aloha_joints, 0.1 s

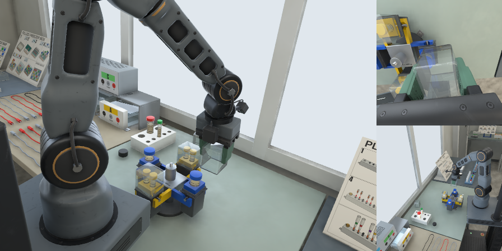R joints 39 1 131 6 42 -35, 330 -201 231, 13 -2 -99, -13 -99 0, 51. Torso joints 589. Base. Camera -266 -369 591, 83 35 -43, 43 -90 9
[0.675, 0.015, 2.291, 0.098, 0.725, -0.616, 0.55, 0.589, 0.000, 0.000, 0.000]

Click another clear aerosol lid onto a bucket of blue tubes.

[0.717, -0.041, 2.363, 0.096, 0.719, -0.596, 0.44, 0.589, 0.000, 0.000, 0.000]
